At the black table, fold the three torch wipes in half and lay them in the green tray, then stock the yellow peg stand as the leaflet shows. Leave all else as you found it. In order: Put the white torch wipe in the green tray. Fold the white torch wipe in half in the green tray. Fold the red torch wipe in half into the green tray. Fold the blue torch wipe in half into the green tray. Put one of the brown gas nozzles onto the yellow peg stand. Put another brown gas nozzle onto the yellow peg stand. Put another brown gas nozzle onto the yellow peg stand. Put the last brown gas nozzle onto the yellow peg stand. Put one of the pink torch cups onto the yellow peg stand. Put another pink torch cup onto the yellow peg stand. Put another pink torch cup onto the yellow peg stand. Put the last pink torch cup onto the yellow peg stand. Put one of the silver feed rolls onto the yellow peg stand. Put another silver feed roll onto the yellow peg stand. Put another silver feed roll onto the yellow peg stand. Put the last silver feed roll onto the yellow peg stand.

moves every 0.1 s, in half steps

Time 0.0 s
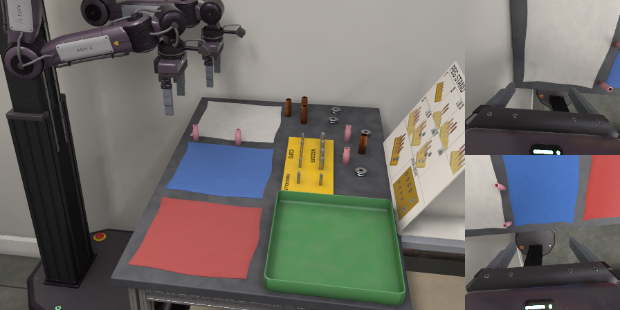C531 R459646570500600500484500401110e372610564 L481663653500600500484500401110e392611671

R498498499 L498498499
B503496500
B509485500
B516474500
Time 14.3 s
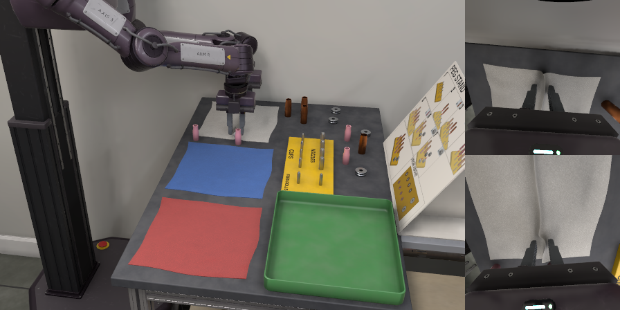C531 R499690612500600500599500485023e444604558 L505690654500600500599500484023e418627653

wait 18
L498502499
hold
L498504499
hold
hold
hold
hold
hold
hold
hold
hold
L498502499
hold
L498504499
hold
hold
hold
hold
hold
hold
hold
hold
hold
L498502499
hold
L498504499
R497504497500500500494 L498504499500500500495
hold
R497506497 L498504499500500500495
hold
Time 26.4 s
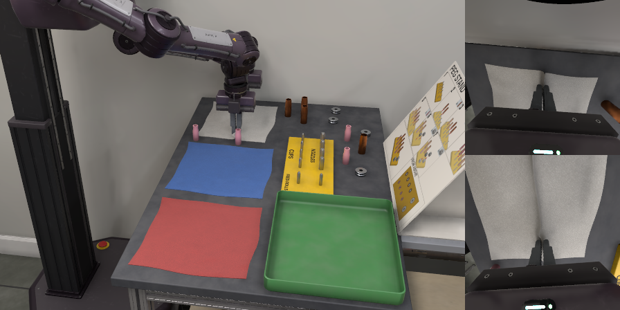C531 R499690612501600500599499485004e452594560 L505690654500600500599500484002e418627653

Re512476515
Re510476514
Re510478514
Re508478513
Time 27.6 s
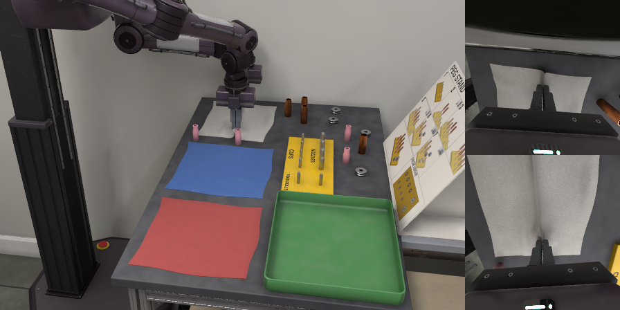C531 R499686613500600500599500484002e456585561 L505686656500600500599500484002e418627655

R497474497 L498474499
R496472499501500498500 L500472500501500498500
R496470499e512478489 L498470499499500497500
R497468497499500497500e512474489 L496468499499500497500
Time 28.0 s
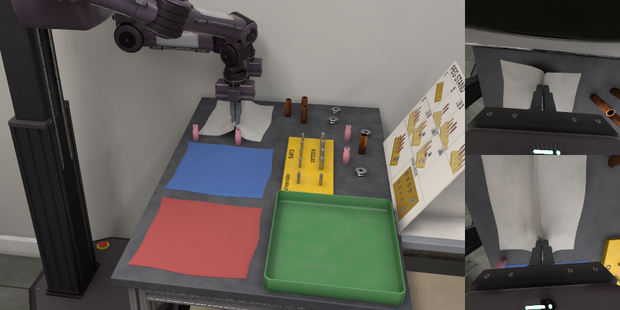C531 R499680613501600500599499484002e459582557 L506680656502600500599498485002e417627658

R496466499499500497500 L496466499
R496464499 L498464499501500498500
R499464497501500498500 L498464499499500496500
R499464497499500496500 L497464497
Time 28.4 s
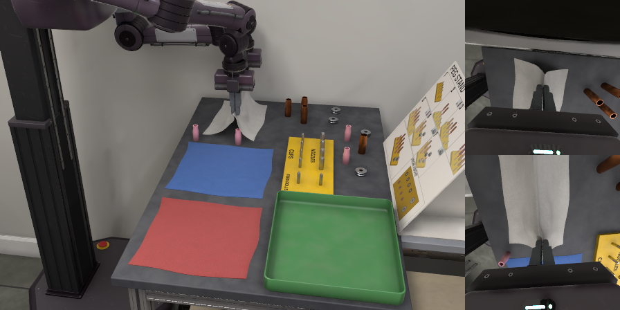C531 R499673613503600499599497484002e461578554 L506672656504600499599496484002e417627662

R497462497 L499462497501500498500
R496462499 L498460499501500498500
R498460499501500498500e508476494 L498460499499500497500
R496460499499500496500e511466493 L498462499499500497500
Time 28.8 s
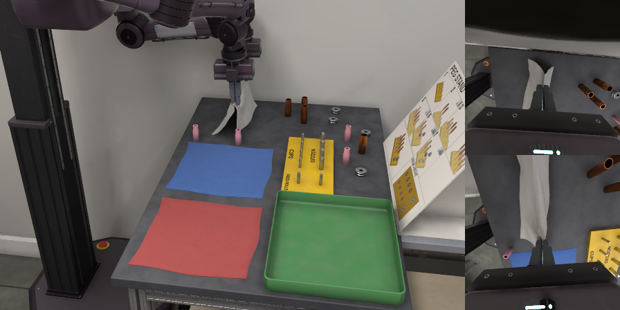C531 R499665613505600499599495484002e462574551 L506664656505600499599495484002e418626667

R497462497e508468494 L498462499499500496500
R499464497499500496500e508470496 L497462497499500496500
R501462498500500494500e509464499 L499462497500500494500
R501462496499500491500e508460496 L503462497499500491500
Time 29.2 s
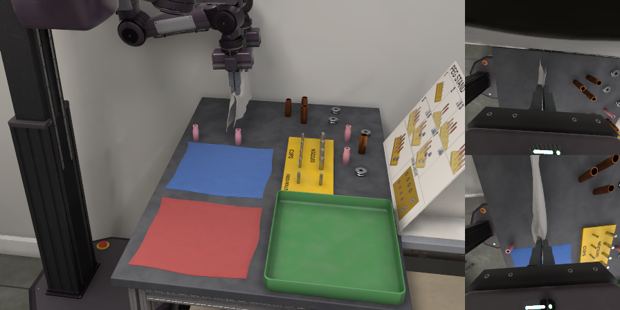C531 R499656613509600499598491484002e465566549 L506656656509600499598491485002e418626670

R502462494497500490500e506460500 L504462495497500490500
R504462495497500490500e504460499 L504462495500500489500
R504464495499500491500e503464497 L506462496500500489500
R504466495499500491500e503464499 L506464496499500491500
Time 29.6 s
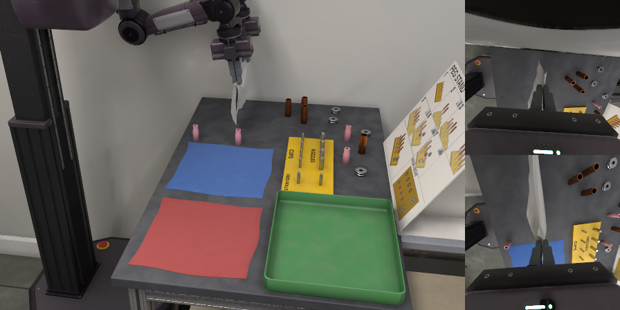C531 R500649612515599497598485484002e466558548 L507649655515599498598484485002e419625672

R504470495499500491500e502468501 L504470495498500493500
R504476495 L501478496500500494500
R501486496499500497500 L501486498499500496500
R499494497501500498500
